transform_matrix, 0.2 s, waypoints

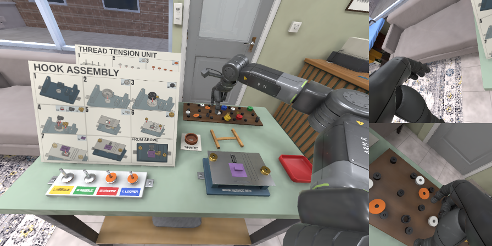R 559 -462 53, -16 9 -98, 87 -45 -19, 49, tips 15 3 124, 15 90 125, 6 44 74, -10 40 66, -22 39 60. L 419 369 312, 0 0 -100, -100 0 0, 96, tips 15 12 123, 21 -106 124, 4 -106 125, -13 -107 122, -28 -104 102. Base. Head -29 32. Camera 154 -44 414, 64 -41 -65, -48 -88 8
right matrix: 0.456 0.875 -0.165 0.559 0.890 -0.448 0.086 -0.462 0.002 -0.186 -0.983 0.053; gripper: 0.049; thumb: 0.015 0.003 0.124; index: 0.015 0.090 0.125; middle: 0.006 0.044 0.074; ring: -0.010 0.040 0.066; little: -0.022 0.039 0.060
left matrix: 0.001 -1.000 -0.003 0.419 -1.000 -0.001 0.001 0.369 -0.001 0.003 -1.000 0.312; gripper: 0.096; thumb: 0.015 0.012 0.123; index: 0.021 -0.106 0.124; middle: 0.004 -0.106 0.125; ring: -0.013 -0.107 0.122; little: -0.028 -0.104 0.102
base: 0.000 0.000 0.000
head: -0.505 0.560

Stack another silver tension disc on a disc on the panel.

right matrix: 0.456 0.874 -0.164 0.559 0.890 -0.448 0.086 -0.462 0.002 -0.185 -0.983 0.050; middle: 0.006 0.043 0.074; ring: -0.010 0.040 0.067; little: -0.021 0.039 0.060
left matrix: 0.001 -1.000 -0.002 0.419 -1.000 -0.001 -0.001 0.369 0.001 0.002 -1.000 0.312
head: -0.504 0.560
